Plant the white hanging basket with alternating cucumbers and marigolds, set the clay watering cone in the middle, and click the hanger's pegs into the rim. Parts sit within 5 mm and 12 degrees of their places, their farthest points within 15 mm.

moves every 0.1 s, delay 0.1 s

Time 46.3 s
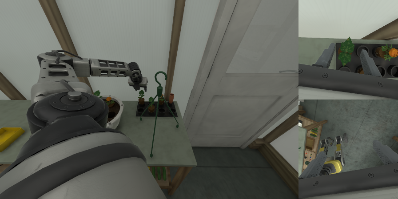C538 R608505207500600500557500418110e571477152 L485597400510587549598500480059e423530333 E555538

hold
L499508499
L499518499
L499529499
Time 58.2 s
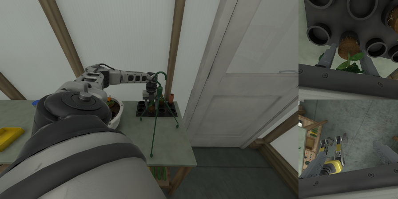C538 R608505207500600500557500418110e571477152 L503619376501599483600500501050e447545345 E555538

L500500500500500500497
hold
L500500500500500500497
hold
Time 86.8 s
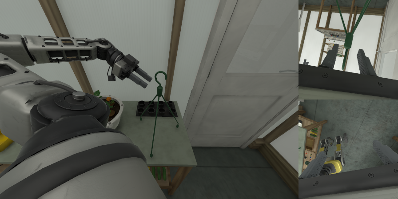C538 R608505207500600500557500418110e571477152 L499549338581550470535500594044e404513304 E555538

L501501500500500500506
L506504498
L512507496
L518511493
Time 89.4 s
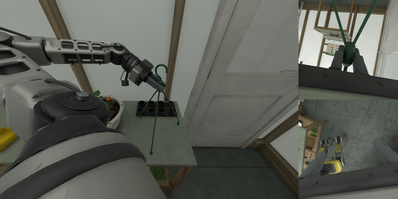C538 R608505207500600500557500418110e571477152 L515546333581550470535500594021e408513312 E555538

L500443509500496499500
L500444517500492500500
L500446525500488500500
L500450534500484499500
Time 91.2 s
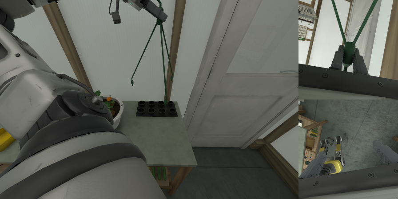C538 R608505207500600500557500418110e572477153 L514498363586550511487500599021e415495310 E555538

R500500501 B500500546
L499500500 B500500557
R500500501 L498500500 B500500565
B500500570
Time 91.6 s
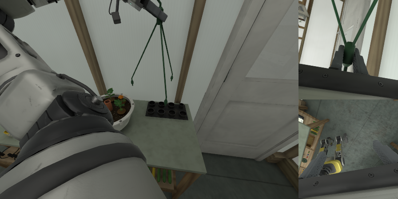C538 R608505208500600500557500418110e573477154 L513498363586550511487500599021e414495308 E555538

L499500500500499500500 B500500573
B500500574
R500500500 L500500500 B500500572
B500500566
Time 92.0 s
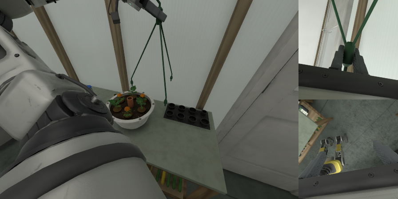C538 R608505208500600500557500418110e573477154 L513498363586550512486500599021e414495308 E555538

L501500500 B500500558
B500500548
R500500499 B500500536
L501500500 B500500522
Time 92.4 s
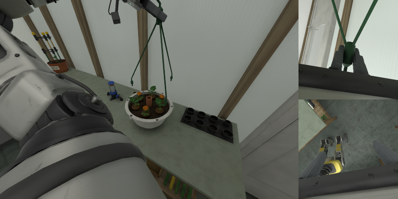C538 R608505208500600500557500418110e572477153 L513498363586550512486500599021e415495309 E555538

R500500499 B500500509
L502500499500501500500
R500500499
hold
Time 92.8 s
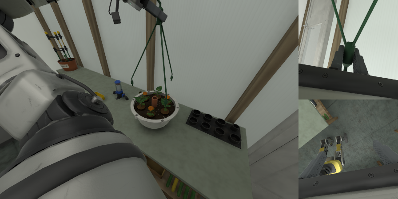C538 R608505208500600500557500418110e571477152 L514498362586550511487500599021e416495311 E555538

hold
hold
L498507500
L497516499
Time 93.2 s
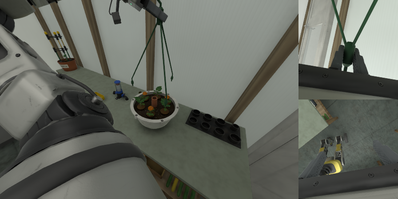C538 R608505207500600500557500418110e571477152 L513499363586550511487500599021e416496311 E555538

L496525499500499500500
L495531499
L496533499
L498531500
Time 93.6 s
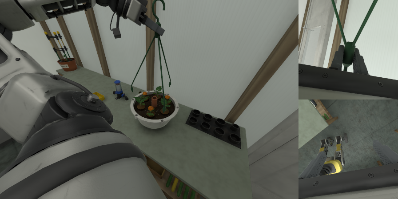C538 R608505207500600500557500418110e571477152 L512512362586550512486500599021e412501309 E555538

L500525500
L500517500
L500509500
hold
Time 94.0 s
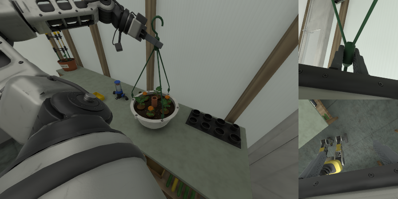C538 R608505207500600500557500418110e571477152 L512520362586550512486500599021e411504309 E555538

hold
hold
L500504500
L500509500
L500511500
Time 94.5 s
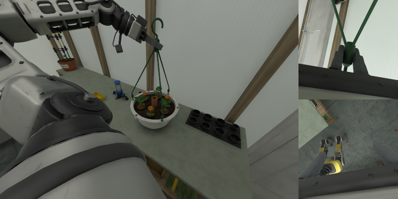C538 R608505207500600500557500418110e571477152 L512522362586550512486500599021e410504309 E555538

L500511500
L500511500
L500511500
L501510500
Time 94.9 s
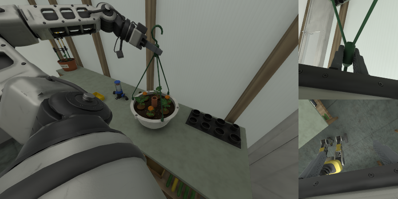C538 R608505207500600500557500418110e571477152 L512526362586550512486500599021e410505309 E555538

L501512500500500500500
L501512500
hold
hold
L501516499
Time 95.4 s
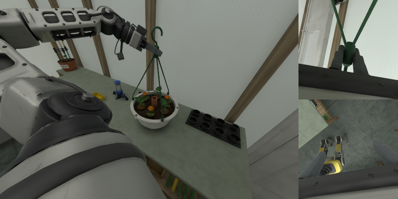C538 R608505207500600500557500418110e571477152 L512526363586549513486499599021e409506310 E555538

L502520500
L502524500
L502527500
L502528500
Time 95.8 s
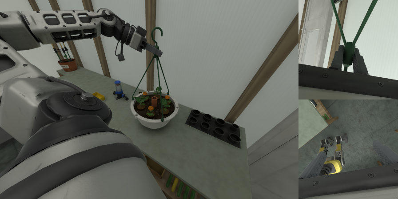C538 R608505207500600500557500418110e571477153 L512526364588546514485499599021e409507310 E555538

L502527500
L502522500
L501516499
L500509499
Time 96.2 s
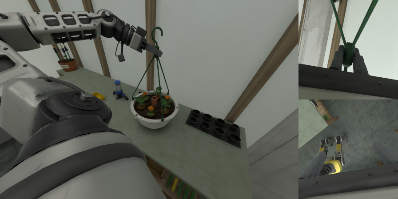C538 R608505207500600500557500418110e571477152 L512526363588546514485499599021e409507310 E555538

L499502499
L499499499
L499496499
hold
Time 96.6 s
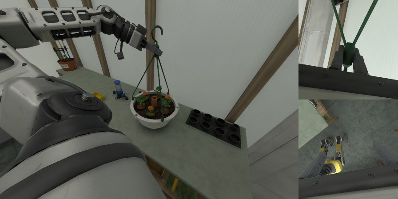C538 R608504207500600500557500418110e571477152 L512526362586550512486500599021e410506309 E555538

hold
hold
L499497499500500500534
L499499499
L499504499
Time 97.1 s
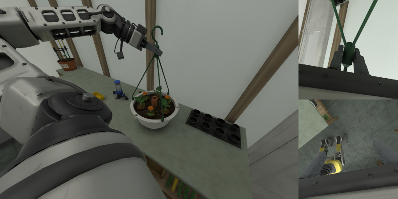C538 R608505207500600500557500418110e571477152 L512525362586549513486500599053e409506309 E555538

L499504500
L495499499
L488494498
L480489497
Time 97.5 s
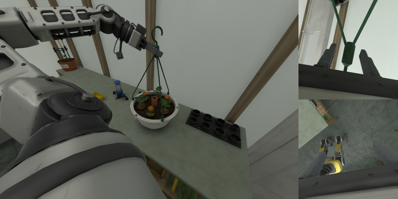C538 R608505207500600500557500418110e571477152 L510525362586550512486500599055e408506307 E555538

L475486496
L472484496
L472484496
L473484496e494499483
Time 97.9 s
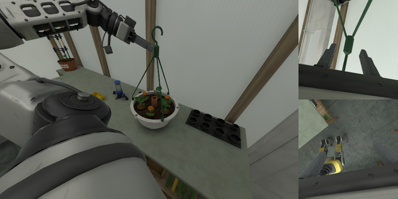C538 R608505207500600500557500418110e571477152 L499519361586550512486500599055e405507300 E555538

L474485497
L480489497
L487493498
L494496499
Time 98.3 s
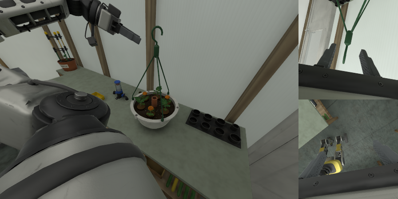C538 R608505207500600500557500418110e571477152 L489513359586550512486500599055e403507295 E555538

hold
hold
L500501500
hold
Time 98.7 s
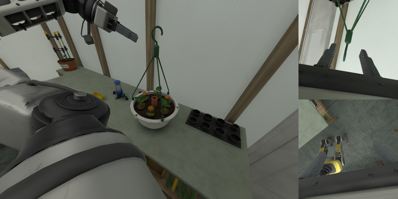C538 R608505207500600500557500418110e571477152 L488512359586550512486500599055e403507295 E555538

hold
hold
hold
hold
